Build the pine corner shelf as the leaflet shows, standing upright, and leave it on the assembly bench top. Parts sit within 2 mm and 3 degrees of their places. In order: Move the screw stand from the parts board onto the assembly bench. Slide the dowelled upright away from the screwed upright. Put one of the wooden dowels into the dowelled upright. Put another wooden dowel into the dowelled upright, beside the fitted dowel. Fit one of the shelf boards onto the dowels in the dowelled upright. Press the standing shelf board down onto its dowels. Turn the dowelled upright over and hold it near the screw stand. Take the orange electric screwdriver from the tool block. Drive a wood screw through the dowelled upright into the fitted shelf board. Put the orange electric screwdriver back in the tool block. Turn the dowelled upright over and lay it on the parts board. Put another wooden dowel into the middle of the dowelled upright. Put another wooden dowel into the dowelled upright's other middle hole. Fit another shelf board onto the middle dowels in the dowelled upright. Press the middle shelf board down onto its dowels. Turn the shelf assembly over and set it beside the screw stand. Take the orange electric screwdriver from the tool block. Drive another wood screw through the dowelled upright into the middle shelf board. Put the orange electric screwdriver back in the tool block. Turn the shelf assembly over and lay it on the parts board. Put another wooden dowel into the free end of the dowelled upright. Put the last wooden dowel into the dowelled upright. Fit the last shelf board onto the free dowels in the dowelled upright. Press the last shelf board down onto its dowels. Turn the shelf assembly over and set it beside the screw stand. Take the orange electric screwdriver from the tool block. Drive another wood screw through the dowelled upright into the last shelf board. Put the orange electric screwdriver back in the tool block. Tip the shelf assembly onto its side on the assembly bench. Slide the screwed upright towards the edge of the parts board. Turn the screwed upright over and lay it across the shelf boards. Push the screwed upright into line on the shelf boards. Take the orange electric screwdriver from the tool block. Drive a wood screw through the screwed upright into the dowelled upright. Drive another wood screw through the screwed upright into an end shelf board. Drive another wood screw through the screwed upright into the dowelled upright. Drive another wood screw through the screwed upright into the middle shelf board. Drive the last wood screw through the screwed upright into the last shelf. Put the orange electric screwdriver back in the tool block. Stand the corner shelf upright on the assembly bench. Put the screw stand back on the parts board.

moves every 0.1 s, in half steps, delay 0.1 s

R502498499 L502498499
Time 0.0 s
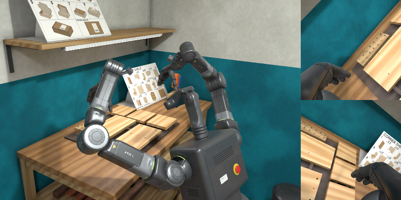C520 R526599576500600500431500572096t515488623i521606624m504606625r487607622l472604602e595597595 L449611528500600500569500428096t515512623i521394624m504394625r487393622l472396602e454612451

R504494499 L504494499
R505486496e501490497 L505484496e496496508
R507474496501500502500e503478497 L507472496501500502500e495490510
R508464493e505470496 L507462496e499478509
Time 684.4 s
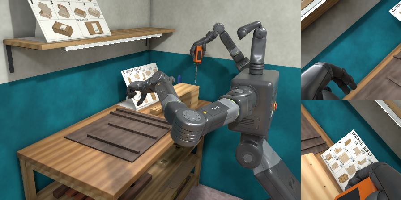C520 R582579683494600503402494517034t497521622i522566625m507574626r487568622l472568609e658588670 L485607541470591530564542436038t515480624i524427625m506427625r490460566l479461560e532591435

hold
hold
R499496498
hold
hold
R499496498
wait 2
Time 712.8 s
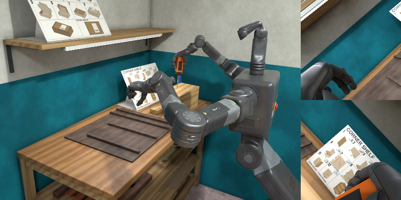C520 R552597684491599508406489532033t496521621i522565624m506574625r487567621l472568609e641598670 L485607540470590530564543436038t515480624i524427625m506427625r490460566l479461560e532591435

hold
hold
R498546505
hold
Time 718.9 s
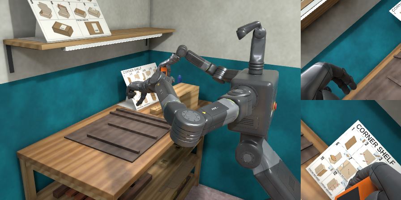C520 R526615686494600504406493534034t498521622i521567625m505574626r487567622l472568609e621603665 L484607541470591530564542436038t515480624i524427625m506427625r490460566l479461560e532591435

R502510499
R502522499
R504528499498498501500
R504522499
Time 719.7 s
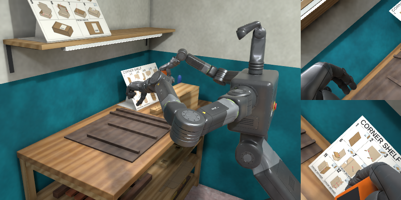C520 R526621686494600503406493534034t498521622i521567625m505574626r487567622l472568609e623606665 L485607541470591530564542436038t515480624i524427625m506427625r490460566l479461560e532591435

R501508497
R501520496503502501500
R501524496
R501518497
R502510499
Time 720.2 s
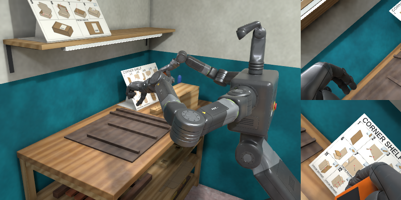C520 R526625685494600504406492534034t498521622i521567625m505574626r487567622l472568609e624608665 L484607541470591530564542436038t515480624i524427625m506427625r490460566l479461560e532591435

hold
hold
hold
R501498497
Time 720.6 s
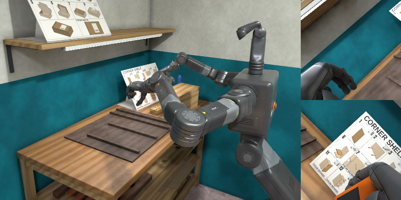C520 R526626685494600504406492534034t498521622i521567625m505574626r487567622l472568609e624609664 L485607541470591530564542436038t515480624i524427625m506427625r490460566l479461560e532591435

R501500497i500488496m500490497r502497499
R501504497
R504506499
R504506499500500500500
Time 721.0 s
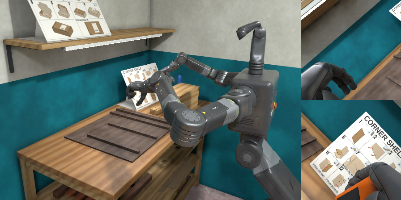C520 R526627685493600505406492534034t498521622i522566625m506574626r487567622l472568609e624609664 L485607541470591530564542436038t515480624i524427625m506427625r490460566l479461560e532591435

Ri499490497r501497499
hold
hold
R502486499
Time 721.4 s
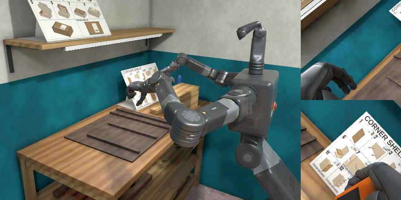C520 R526627685493600505406492534034t497521622i523566624m506574626r488568622l472568609e624609664 L485607541470591530564542436038t515480624i524427625m506427625r490460566l479461560e532591435

R502468499
R502452499
R502448499
R502454499
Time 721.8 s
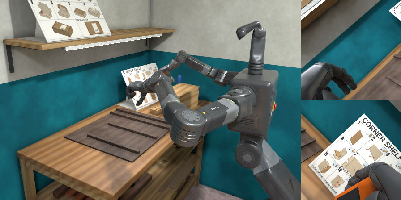C520 R526623685493600505406492534034t497521622i523566625m506574626r488568622l472568609e623607665 L484607541470591530564542436038t515480624i524427625m506427625r490460566l479461560e532591435

R502460499
R502476499
hold
hold
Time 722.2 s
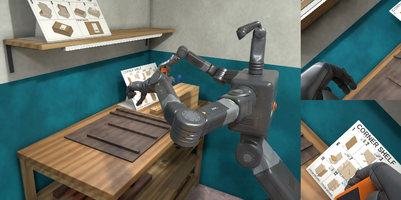C520 R526616685493600505406492534034t497521622i523566625m506574626r488568622l472568609e621604665 L484607541470591530564542436038t515480624i524427625m506427625r490460566l479461560e532591435

R505468496500498500500
R506438494500496500500
R504412488500494500500
R507404483500492500500
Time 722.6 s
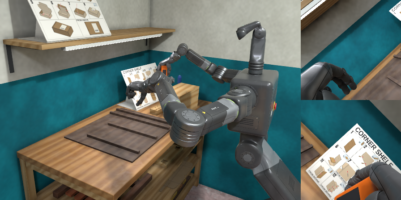C520 R526610685493600504406492533034t497521622i523566625m506574626r488568622l472568609e620601665 L484607541470591530564542436038t515480624i524427625m506427625r490460566l479461560e532591435

R508394480500492500500
R511392477500492500500
R514392468500492500500
R519396457500492500500e486440490
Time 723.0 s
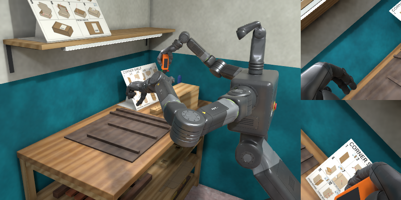C520 R528589681493600504404492528034t497521622i523566625m506574626r488568622l472568609e615590663 L484607541470591530564542436038t515480624i524427625m506427625r490460566l479461560e532591435

R523410444500492500500e493450492
R527432431500492500500
R529482431500492500500
R526526440500492500500
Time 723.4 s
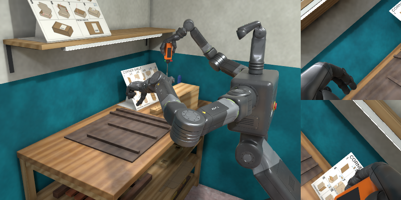C520 R532572670493600503403493522034t497521622i523566625m506574626r488568622l472568609e613580662 L485607541470591530564542436038t515480624i524427625m506427625r490460566l479461560e532591435

R516550467499494498500
R508548487
R503528497
hold
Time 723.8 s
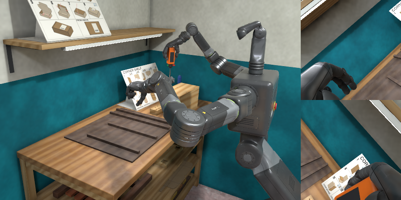C520 R535579662493600503402493518034t497521622i523566625m506574626r488568622l472568609e616588664 L484607541470591530564542436038t515480624i524427625m506427625r490460566l479461560e532591435

R504496499
hold
hold
hold
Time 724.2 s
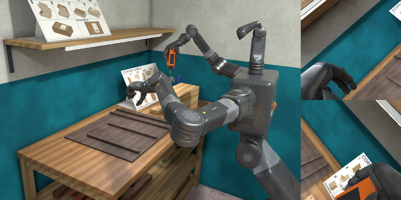C520 R535581661493600503402493518034t497521622i523566625m506574626r488568622l472568609e617589664 L485607541470591530564542436038t515480624i524427625m506427625r490460566l479461560e532591435

hold
R503496501
hold
R502496499
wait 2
R504506499501500502500
R505516496503498503500
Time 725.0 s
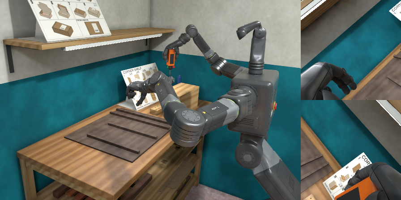C520 R535581662493600503402493518034t497521622i523566625m506574626r488568622l472568609e617589664 L484607541470591530564542436038t515480624i524427625m506427625r490460566l479461560e532591435

R506520498
R504516499503500501500t505525494r501498500
R504508499
hold
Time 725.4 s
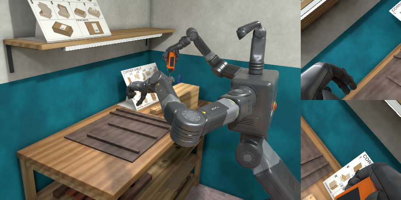C520 R535585661492600505402491517034t497521622i523566625m506574626r488568622l472568609e619592665 L485607541470591530564542436038t515480624i524427625m506427625r490460566l479461560e532591435

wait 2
R502496499
hold
R502500499
R502504499
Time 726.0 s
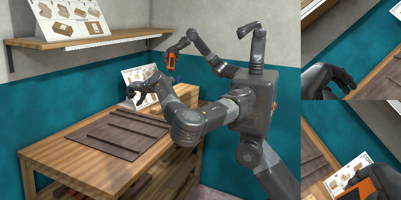C520 R535586661492600505402491517034t497521622i523566625m506574626r488568622l472568609e619592665 L484607541470591530564542436038t515480624i524427625m506427625r490460566l479461560e532591435

R502506499
R504506499
R504506499
R502506499
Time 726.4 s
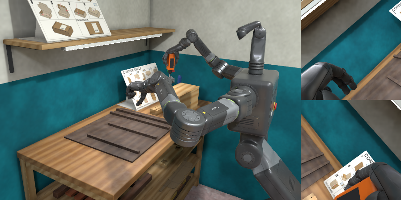C520 R535588661492600505402491517034t497521622i523566625m506574626r488568622l472568609e620594665 L484607541470591530564542436038t515480624i524427625m506427625r490460566l479461560e532591435

R502504499
R502504499
R504506499
R504506499
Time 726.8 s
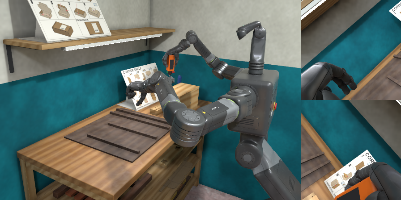C520 R535590661492600505402491517034t497521622i523566625m506574626r488568622l472568609e621595665 L484607541470591530564542436038t515480624i524427625m506427625r490460566l479461560e532591435

hold
hold
hold
hold
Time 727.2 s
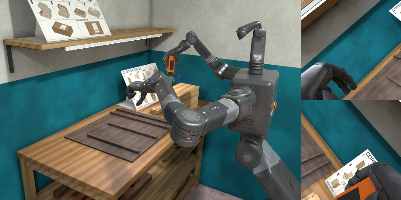C520 R535591661492600505402491517034t497521622i523566625m506574626r488568622l472568609e621596666 L484607541470591530564542436038t515480624i524427625m506427625r490460566l479461560e532591435

hold
hold
hold
R501498497
R501504497
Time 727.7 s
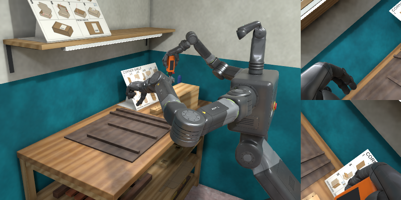C520 R535591661492600505402491517034t497521622i523566625m506574626r488568622l472568609e621596666 L484607541470591530564542436038t515480624i524427625m506427625r490460566l479461560e532591435

R504510499
R504512499
R502514499
hold
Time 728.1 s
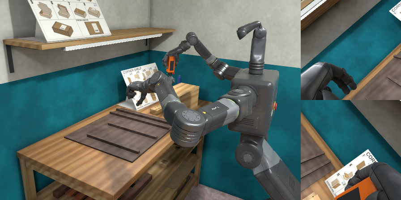C520 R535592661491599505402490517034t497521621i523566624m506574626r488568622l472568609e622596666 L485607540470591530564542436038t515480624i524427625m506427625r490460566l479461560e532591435

R501514504r501496499
R501514504
hold
R501516502
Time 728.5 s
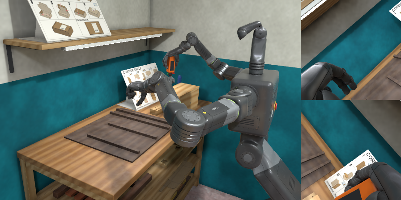C520 R535592661491599505402490517033t494521621i522565624m506574626r488568622l472568609e622597666 L485607540470591530564542436038t515480624i524427625m506427625r490460566l479461560e532591435

hold
hold
hold
hold
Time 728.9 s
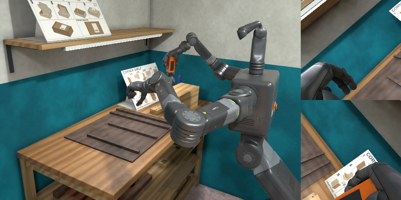C520 R535592661491599506402490517032t494521621i522564624m506574626r488568622l472568609e622597666 L485607540470591530564542436038t515480624i524427625m506427625r490460566l479461560e532591435

R503516501
hold
hold
R501516504
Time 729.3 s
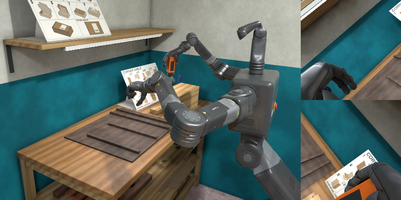C520 R535592661491599506402490517032t493521621i522564624m507574626r488568622l472568609e622597666 L485607540470591530564542436038t515480624i524427625m506427625r490460566l479461560e532591435

hold
hold
R501516502
hold
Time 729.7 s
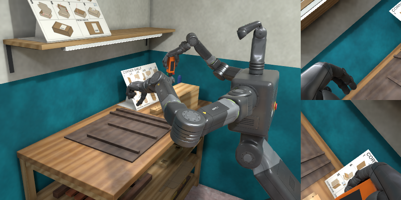C520 R535593661491599506402490517032t493521621i522564624m507574626r488568622l472568609e622597666 L485607540470591530564542436038t515480624i524427625m506427625r490460566l479461560e532591435

hold
R501516502
hold
hold
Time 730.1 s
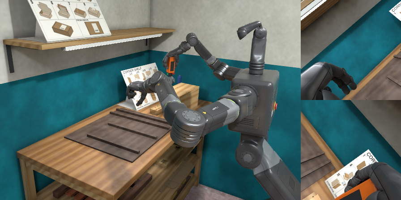C520 R535593661491599506402490517032t493521621i522564624m507574626r488568622l472568609e622597666 L485607540470591530564542436038t515480624i524427625m506427625r490460566l479461560e532591435

R501516502
hold
hold
R501516504
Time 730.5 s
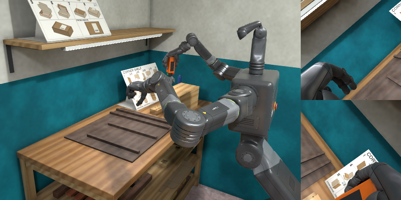C520 R535593661491599506402490517032t493521620i522564624m507574626r488568622l472568609e622597666 L485607540470591530564542436038t515480624i524427625m506427625r490460566l479461560e532591435

hold
hold
R503518503
R503524501
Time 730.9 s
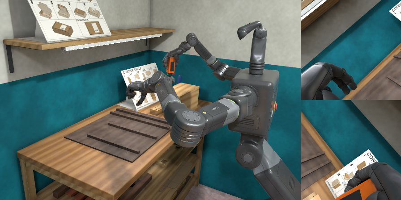C520 R535593661491599506402490516032t493521620i522564624m507574626r488568622l472568609e622597666 L485607540470591530564542436038t515480624i524427625m506427625r490460566l479461560e532591435

R501528502
R501534504t523527496i498493498m498490497r500496499
R499536504
R500540506
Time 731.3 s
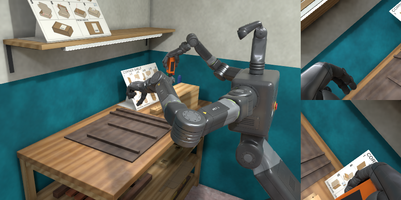C520 R536593660490599506402489516032t493521621i522564624m506574625r488568622l472568609e623598666 L485607540470591530564543436038t515480624i524427625m506427625r490460566l479461560e532591435

R498540505
R498542505
R498542505
R498542507
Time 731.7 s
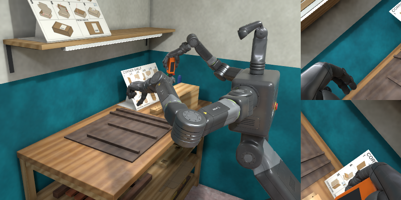C520 R536594660490599507402489516034t497520622i521565624m506574625r487567621l472568609e623598666 L485607540470590530564543436038t515480624i524427625m506427625r490460566l479461560e532591435

R498544507
hold
hold
R498544507
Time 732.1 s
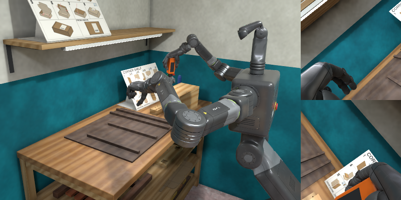C520 R536594660490599507402489516034t497520622i521565624m506574625r487567621l472568609e623599666 L485607540470590530564543436038t515480624i524427625m506427625r490460566l479461560e532591435

hold
R498544505
hold
R498544507
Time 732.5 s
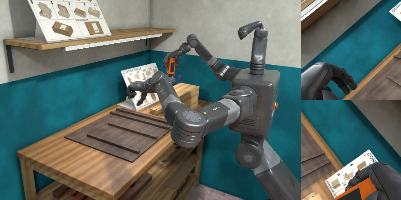C520 R536594660490599507402489516034t497520622i521565624m506574625r487567621l472568609e623599666 L485607540470590530564543436038t515480624i524427625m506427625r490460566l479461560e532591435

R498544507
hold
R498544505
R498544505
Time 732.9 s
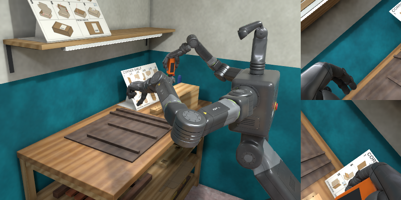C520 R536595660490599507402489516034t497520621i521565624m506574625r487567621l472568609e623599666 L485607540470590530564543436038t515480624i524427625m506427625r490460566l479461560e532591435

R498544507
R498544507
R498544507
R498544505
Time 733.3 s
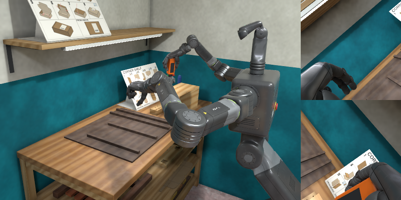C520 R536595660490599507402489516034t497521621i521565624m506574625r487567621l472568609e623599666 L485607540470590530564543436038t515480624i524427625m506427625r490460566l479461560e532591435

R498546505
hold
hold
hold
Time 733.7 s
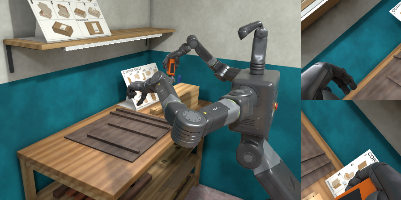C520 R536595660490599507402489516034t496521621i521565624m506574625r487567621l472568609e624599666 L485607540470590530564543436038t515480624i524427625m506427625r490460566l479461560e532591435

R498544507
R498544507
hold
R498544505
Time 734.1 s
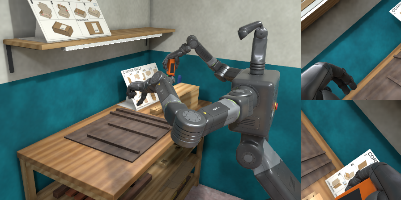C520 R536596660490599507402489516034t496521621i521565624m506574625r487567621l472568609e624600666 L485607540470590530564543436038t515480624i524427625m506427625r490460566l479461560e532591435

R498544505
R498544507
R498544507
hold
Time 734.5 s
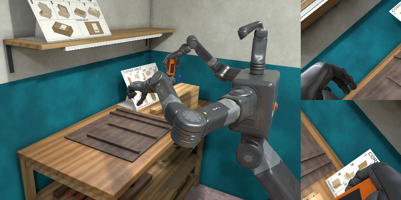C520 R536596660490599507402489515034t496521621i521565624m506574625r487567621l472568609e624600666 L485607540470590530564543436038t515480624i524427625m506427625r490460566l479461560e532591435

R498544505
R498544505
R498544505
hold
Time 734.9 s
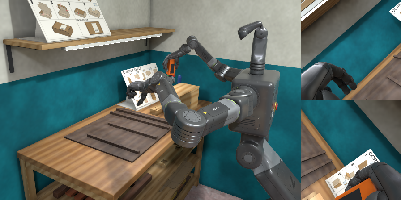C520 R536596660490599507402489515033t496521621i521565624m506574625r487567621l472568609e624600666 L485607540470590530564543436038t515480624i524427625m506427625r490460566l479461560e532591435

R498544507
R498544507
R498546505
hold
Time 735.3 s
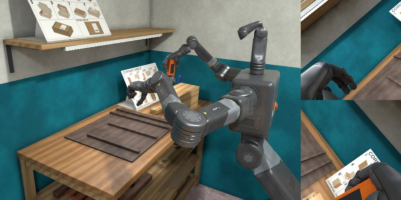C520 R536597660490599507402489515033t496521621i521565624m506574625r487567621l472568609e624600666 L485607540470590530564543436038t515480624i524427625m506427625r490460566l479461560e532591435

hold
hold
R498544507
hold
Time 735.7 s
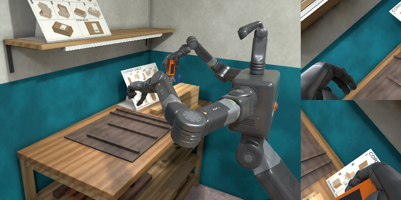C520 R536597660490599507402489515033t495521621i521564624m506574625r487567621l472568609e624600666 L485607540470590530564543436038t515480624i524427625m506427625r490460566l479461560e532591435

R498546507
hold
hold
hold
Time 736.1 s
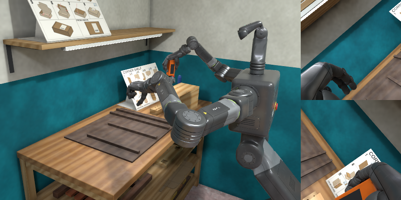C520 R536597660489599507402489515033t495521621i521564624m506574625r487567621l472568609e624601666 L485607540470590530564543436038t515480624i524427625m506427625r490460566l479461560e532591435

hold
hold
R499544504
hold
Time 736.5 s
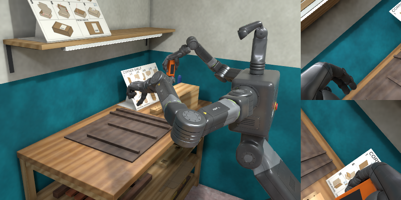C520 R536598660490599507402489515033t495521621i521564624m506574625r487567621l472568609e624601666 L485607540470590530564543436038t515480624i524427625m506427625r490460566l479461560e532591435

hold
R498546507
hold
hold
R498522507
